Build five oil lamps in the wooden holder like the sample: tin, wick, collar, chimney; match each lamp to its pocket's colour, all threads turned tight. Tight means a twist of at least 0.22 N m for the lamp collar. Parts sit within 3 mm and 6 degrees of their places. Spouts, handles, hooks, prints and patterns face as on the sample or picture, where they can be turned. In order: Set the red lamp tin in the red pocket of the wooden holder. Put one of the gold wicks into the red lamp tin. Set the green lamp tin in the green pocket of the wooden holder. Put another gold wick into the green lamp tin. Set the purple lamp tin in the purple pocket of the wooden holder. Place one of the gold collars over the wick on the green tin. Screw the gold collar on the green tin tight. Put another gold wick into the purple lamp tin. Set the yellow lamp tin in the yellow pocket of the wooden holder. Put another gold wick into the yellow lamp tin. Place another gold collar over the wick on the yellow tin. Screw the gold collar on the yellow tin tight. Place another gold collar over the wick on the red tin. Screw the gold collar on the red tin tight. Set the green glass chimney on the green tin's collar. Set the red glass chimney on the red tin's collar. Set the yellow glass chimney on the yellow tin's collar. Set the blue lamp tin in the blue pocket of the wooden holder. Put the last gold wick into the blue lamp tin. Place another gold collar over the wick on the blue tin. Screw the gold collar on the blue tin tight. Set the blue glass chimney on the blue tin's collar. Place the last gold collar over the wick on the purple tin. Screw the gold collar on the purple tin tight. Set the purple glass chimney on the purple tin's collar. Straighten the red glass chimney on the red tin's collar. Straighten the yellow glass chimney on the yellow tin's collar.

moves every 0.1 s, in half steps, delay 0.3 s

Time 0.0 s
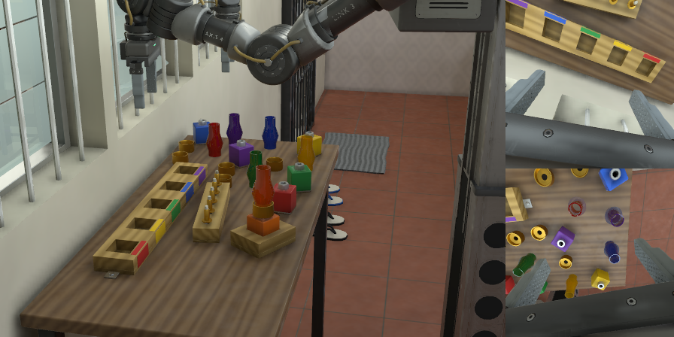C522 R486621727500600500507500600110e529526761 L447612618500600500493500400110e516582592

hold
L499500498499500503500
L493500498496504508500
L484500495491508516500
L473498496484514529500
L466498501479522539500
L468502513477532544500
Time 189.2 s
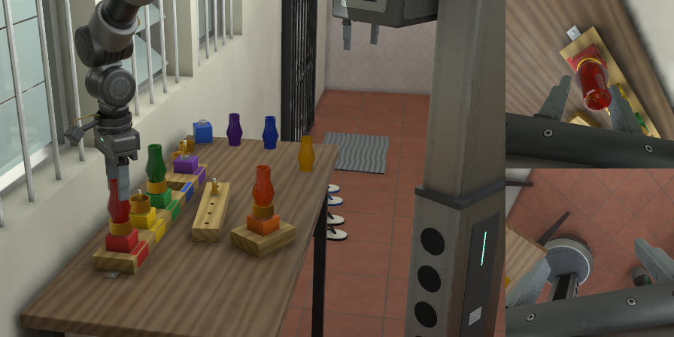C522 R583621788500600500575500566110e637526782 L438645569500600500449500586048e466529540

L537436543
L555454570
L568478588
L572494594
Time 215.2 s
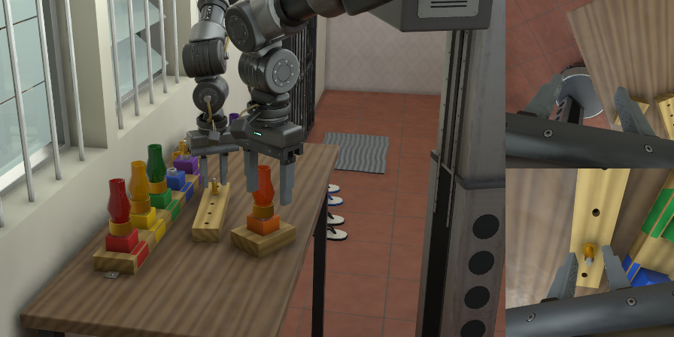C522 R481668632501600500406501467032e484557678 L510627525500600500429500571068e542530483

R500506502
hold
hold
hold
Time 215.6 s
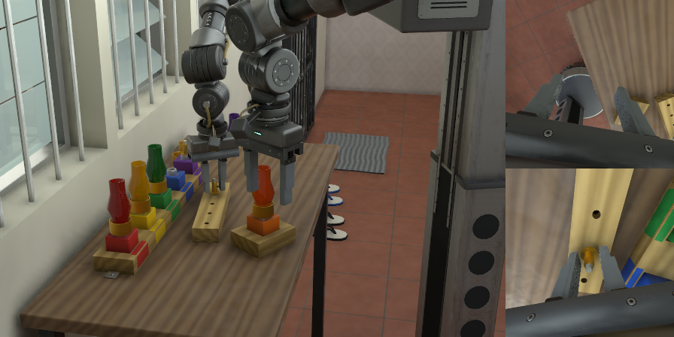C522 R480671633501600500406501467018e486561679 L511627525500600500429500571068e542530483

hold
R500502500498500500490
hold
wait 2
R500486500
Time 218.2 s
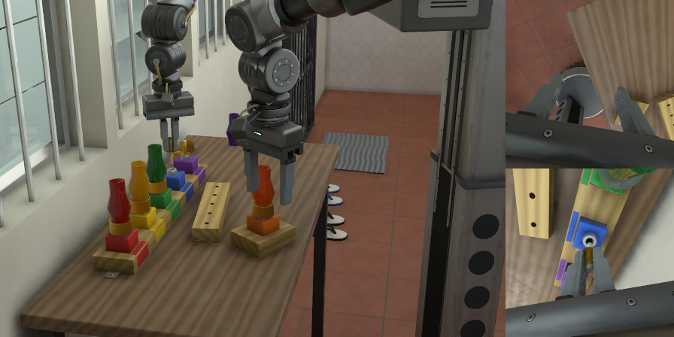C522 R455651646500600500406500467010e480545689 L511627525500600500429500571068e542530483

R500540502
R500536500
R500526500
R502516500
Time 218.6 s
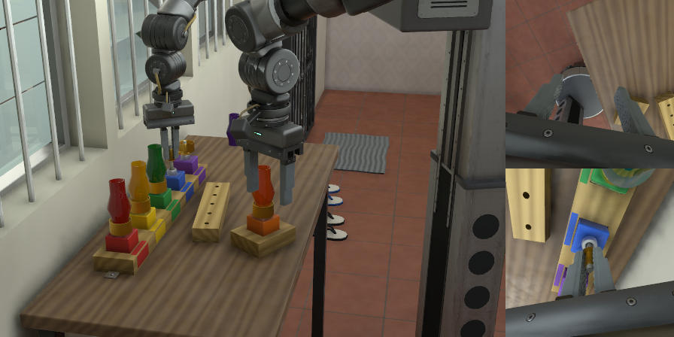C522 R455657647500600500406500467010e481549687 L511627525500600500429500571068e542530483

hold
R500502500
hold
hold
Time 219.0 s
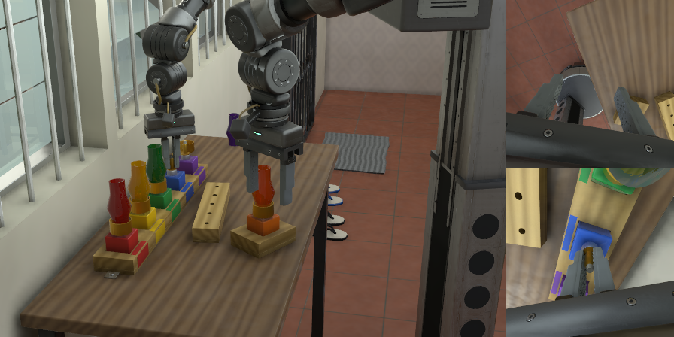C522 R455662647500600500406500467010e482553685 L511627525500600500429500571068e542530483

R500500500500500500515
hold
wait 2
R500500500
hold
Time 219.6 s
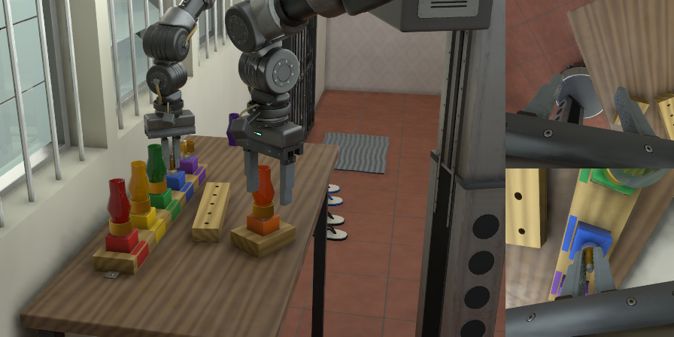C522 R455662647500600500406500467019e482553686 L511627525500600500429500571068e542530483

R500490500
R500472502
R500452502500506500500
R502440502500516500500e486454522
R505438507498526498500
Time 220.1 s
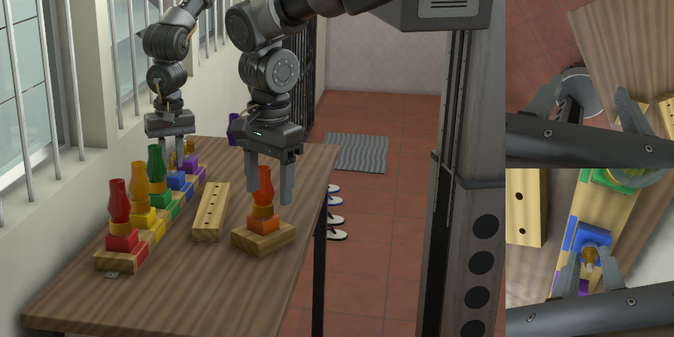C522 R455661647500600500406500467025e482553686 L511627525500600500429500571068e542530483

R510446517498534498500
R516462532498538498534
R520476550496540500500
R522492564496540500500
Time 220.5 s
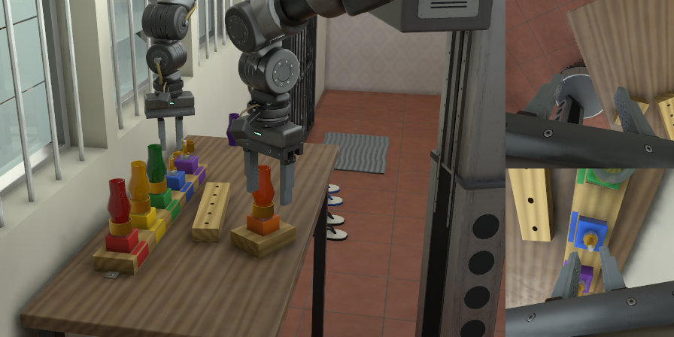C522 R455649648500600499402500479025e480545691 L511627525500600500429500571068e542530483

R521504574496540500500
R517514575498540500500
R511518575498540500500
R507522574496540500500e522512570
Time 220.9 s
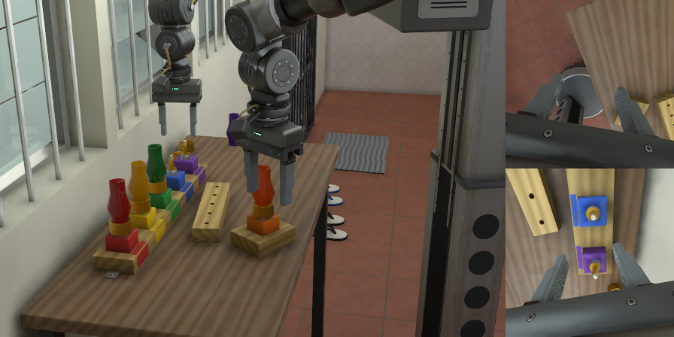C522 R459645656499600497400499504058e480543705 L511627525500600500429500571068e542530483

R503524574496540500500e524510566
R500528572496540500500
R494530573498540500500
R490530572498540502500
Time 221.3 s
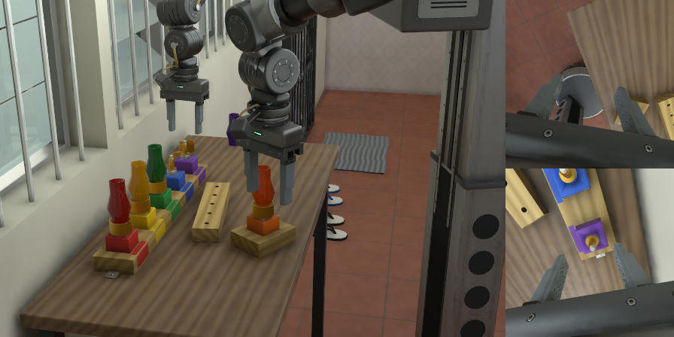C522 R461649673497600495406499535059e484545721 L511627525500600500429500571068e542530483

R486532568498540502500
R482534569498542502500
R479538565498540502500
R479542561498540502500
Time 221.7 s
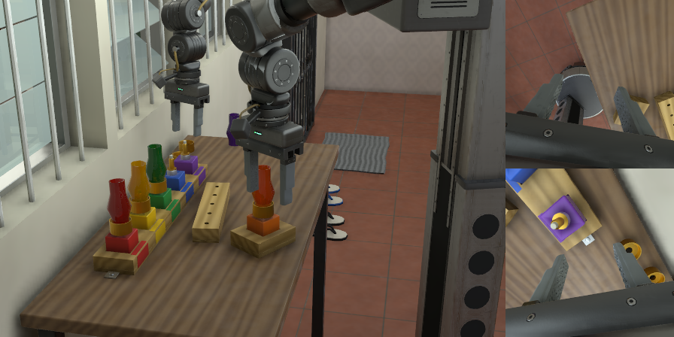C522 R460655688495600494420500560059e489549732 L511627525500600500429500571068e542530483

R476544555496540504500
R477546547498540504500e510526501
R484544532500540502500
R490536515500534500500
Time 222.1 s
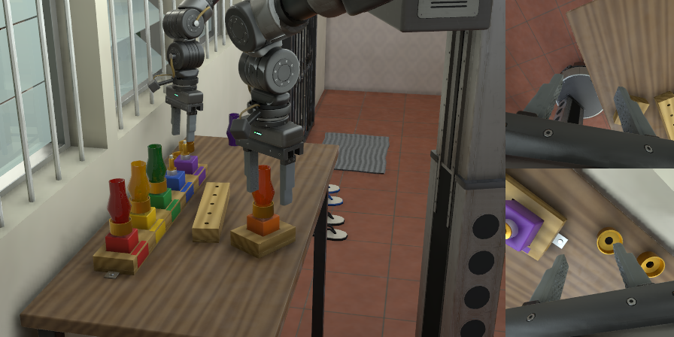C522 R455663701493600495441500581059e494554738 L511627525500600500429500571068e542530483

R495524509500524500500
R498514502500512500500
hold
hold
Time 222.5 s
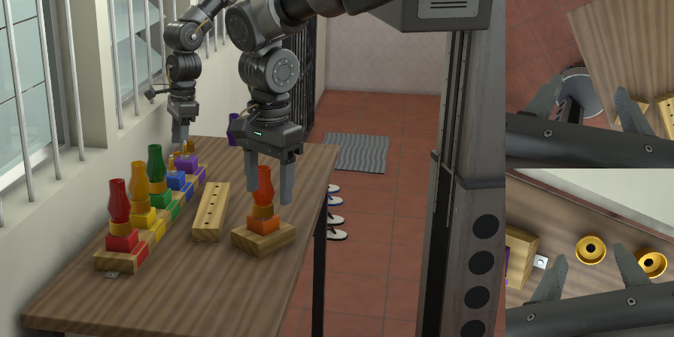C522 R452671707491599496464500593059e496560737 L510627525500600500429500571068e542530483

hold
R500508500500500502500
R500520500
R500532500
R498534500
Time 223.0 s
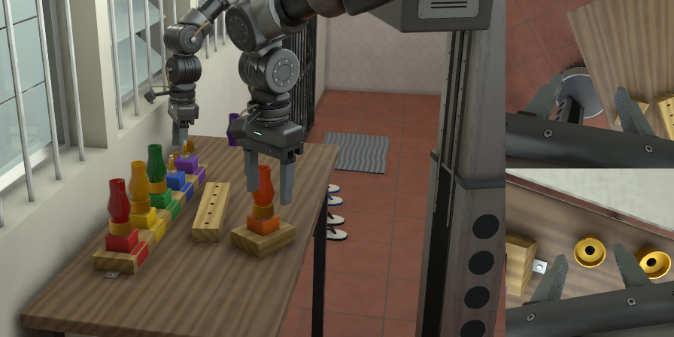C522 R452672707490599497467500594059e496562736 L511627525500600500429500571068e542530483

R500528498
R500518500500500500477
R500510500
R500506500
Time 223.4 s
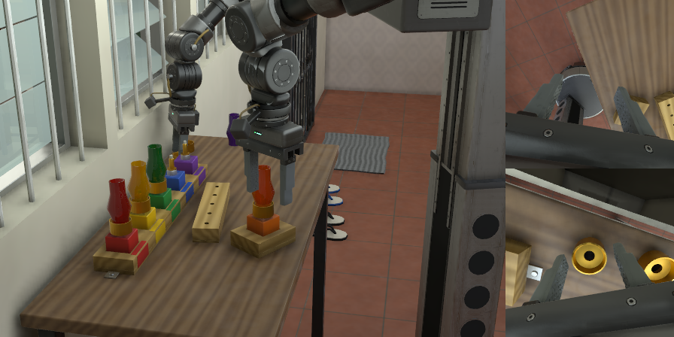C522 R452678707490599497467500594059e497566733 L511627525500600500429500571068e542530483

hold
hold
R502504500500500500492
hold
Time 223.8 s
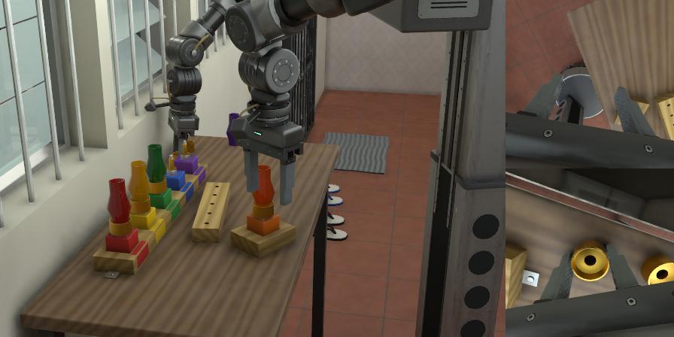C522 R452680707490599497467500594043e497567732 L511627525500600500429500571068e542530483

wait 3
R502488500
R502468498
R503434492500492500500
R510410481500482500500e492436539
R520404463500472500500e490430533
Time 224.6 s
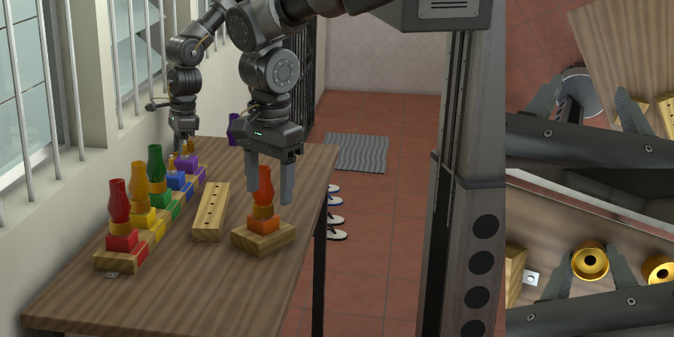C522 R452680707490599497467500594043e497567732 L511627525500600500429500571068e542530483

R528408444500464498500
R530424426500460498500
R528436410500460498500
R522452399500462498500
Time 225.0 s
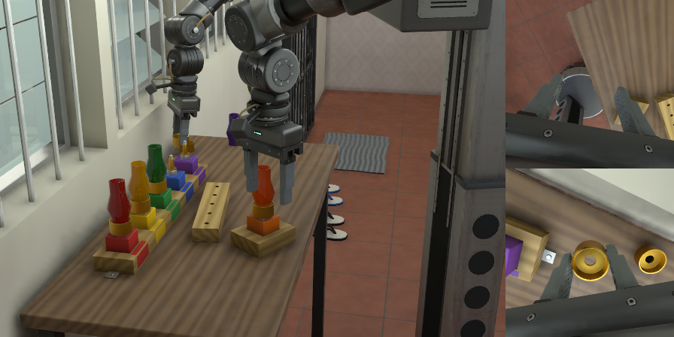C522 R454664703489599496457499590043e496556739 L511627525500600500429500571068e542530483

R516462393500462500500
R508470392500462500500e464486430
R501476389500462498500e462486416
R491482390500462498500e465488407
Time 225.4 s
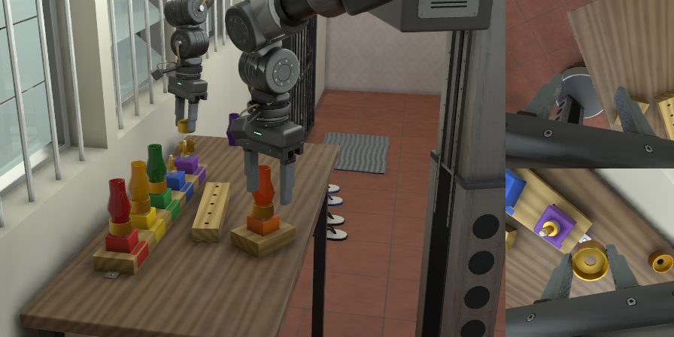C522 R459652689491599493436500577043e491549736 L511627525500600500429500571068e542530483

R483492391500462500500e470494401
R474502400500462500500
R472514415500464500500
R479522444498472500500
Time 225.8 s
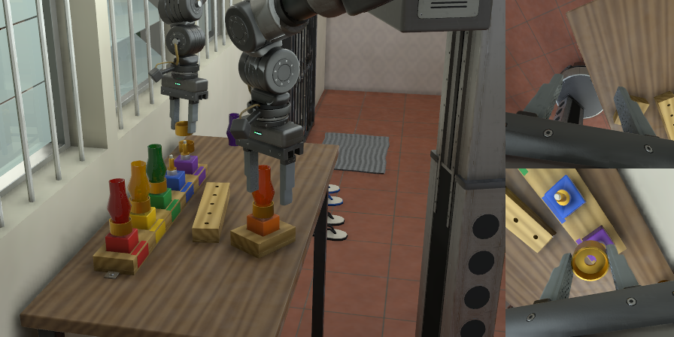C522 R460645664495599491416500555043e484547719 L511627525500600500429500571068e542530483

R489524473498482502500
R495516495
R498506500
R500500502500500500500
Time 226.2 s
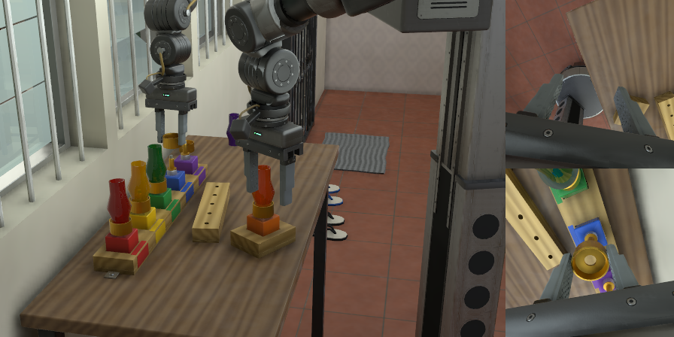C522 R455648646497599490405501532043e481548701 L510628525500600500429500571068e542530483

hold
hold
hold
R502508502
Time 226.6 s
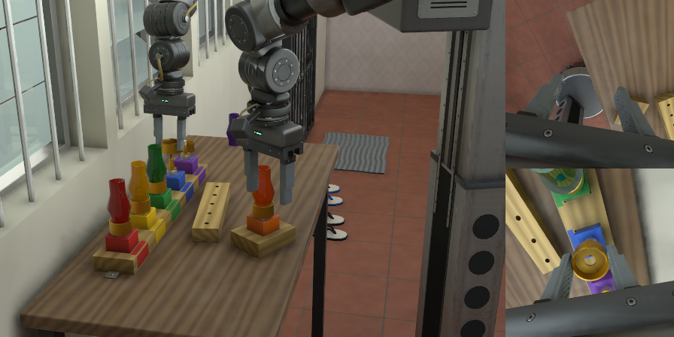C522 R454650646497599489404500529043e481549699 L511627525500600500429500571068e542530483

R502518504
R502532502
R500542500
R500546500
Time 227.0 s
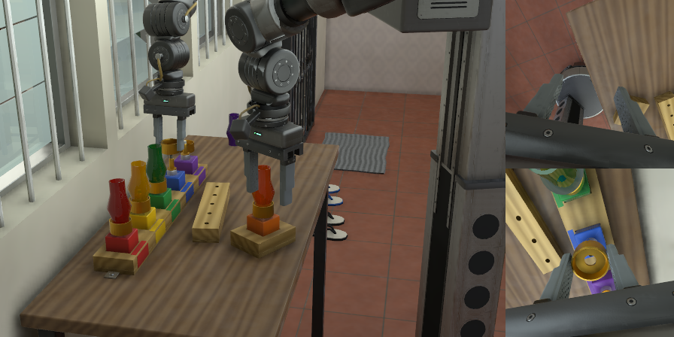C522 R454650645497599489404500529043e481549699 L511627525500600500429500571068e542530483

R500542500
R500530500
R500518500
R500508502
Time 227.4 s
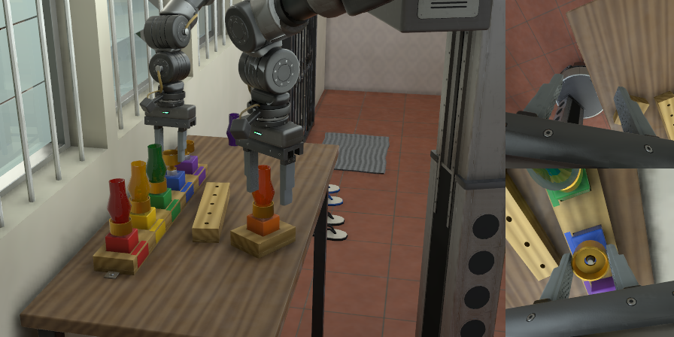C522 R454658646497599490404500529043e482555697 L511627525500600500429500571068e542530483

hold
hold
hold
R500502502500500500512
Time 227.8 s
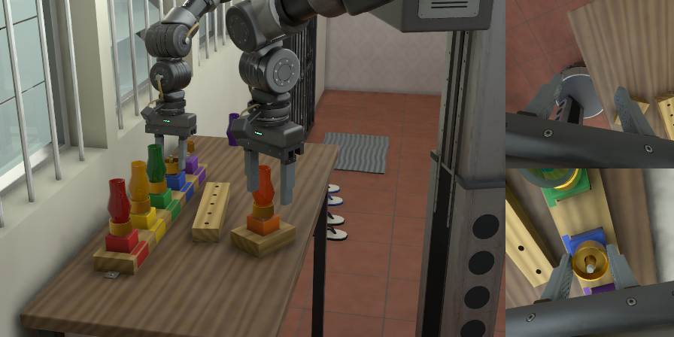C522 R454662646497599489404500529043e483558695 L511627525500600500429500571068e542530483

R500500502502500500500
R500502502506500497500
R500500502512500497500
R502500504514500496500
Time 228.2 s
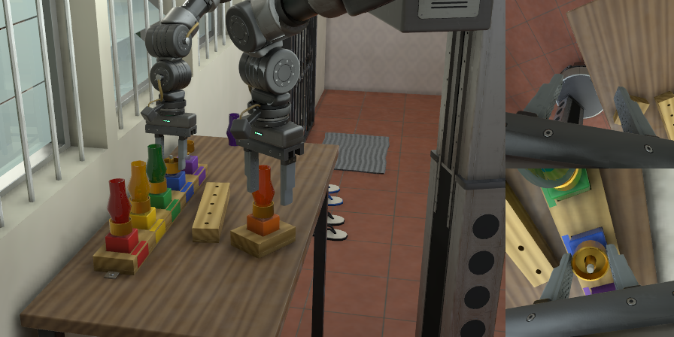C522 R454662646497599489404500529045e483558696 L511627525500600500429500571068e542530483

R502500504514500496500
R502500502510500497500
hold
hold
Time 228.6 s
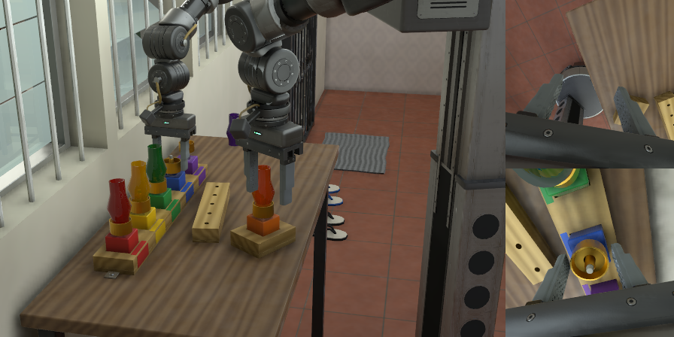C522 R455662646499600496404500529055e483557691 L511627525500600500429500571068e542530483

R500500502500500500482
hold
hold
hold
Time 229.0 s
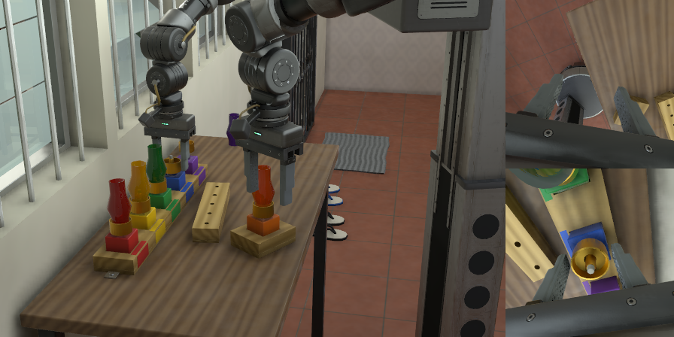C522 R455662646500600500404500529055e483557687 L511627525500600500429500571068e542530483

hold
hold
R500500500500500500492
R500502500
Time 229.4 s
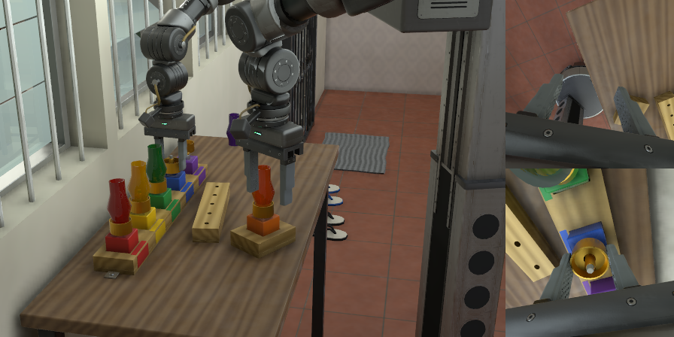C522 R455662646500600500404500529043e483557687 L511627525500600500429500571068e542530483

R500504500
R500506500
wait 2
R500506500500542500500e504506504
R500506500500584500500
R500506500500604500500
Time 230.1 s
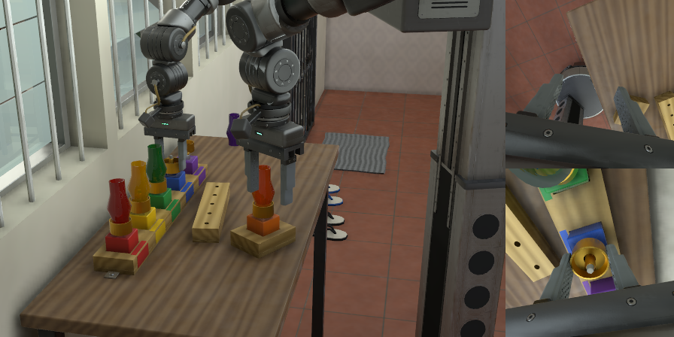C522 R455662646500600500404500529043e484557687 L511627525500600500429500571068e542530483

R500506500500606502500
R500506500500606502500
R500506500500608500500
R500506500500608500500e510522503
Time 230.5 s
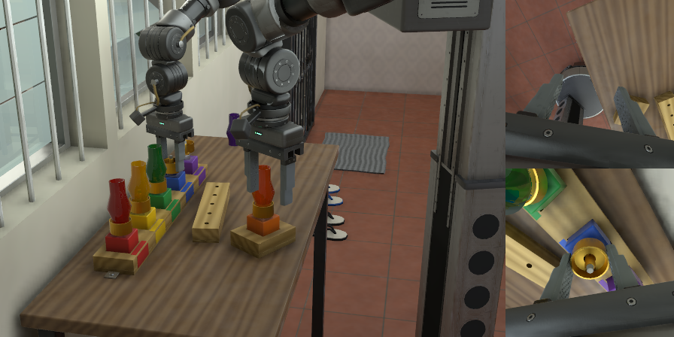C522 R455662646500600500427500568043e484560688 L511627525500600500429500571068e542530483

R500506500500592500512
R500506500500522502500
R500506500500442500500
R500500500500396500500
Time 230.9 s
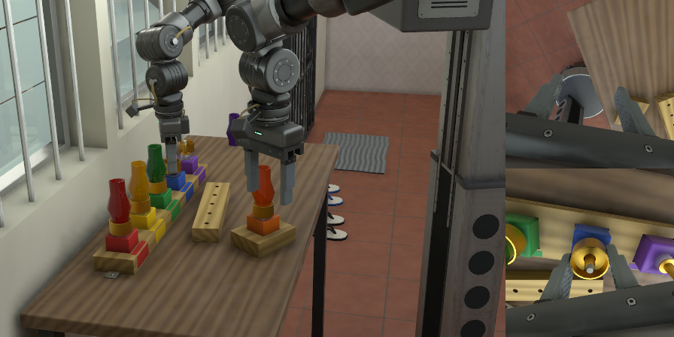C522 R455662646500600500492500600043e487565689 L511627525500600500429500571068e542530483

R500498500500386500500e487470493
R500498500500384500500
R500498500500384500500
R500500500500384500500
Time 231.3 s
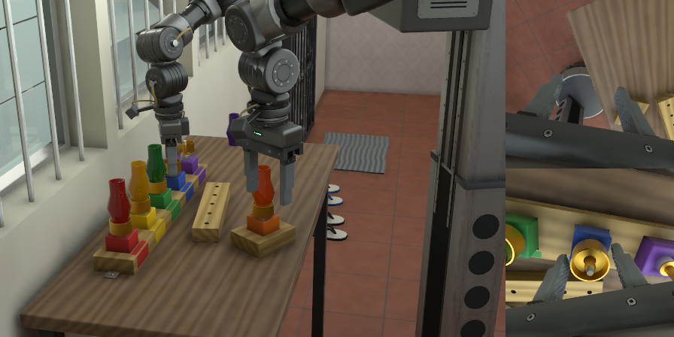C522 R455663646500600500472500596055e486564689 L510627525500600500429500571068e542530483

R500500500500386500500
R500500500500386500500e490470485
R500500500500386500500
R500500502500386500500
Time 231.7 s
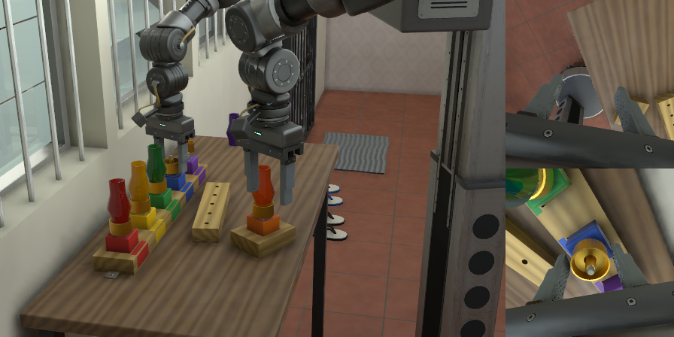C522 R455663646500600500416500554055e484559687 L511627525500600500429500571068e542530483

R502500500500384500500
R500498500500386500500e497492494
R500500500500384500500e500502500
R500500502500386500500e500504502
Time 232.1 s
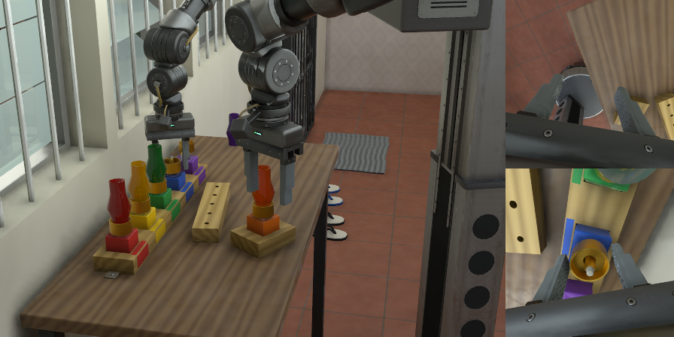C522 R455663646500600500406500466055e482553684 L511627525500600500429500571068e542530483

R500500502500384500500e500502502
R500500500500384500500e500500498
R500500500500386500500e500500500
R500498500500386500500e498498498
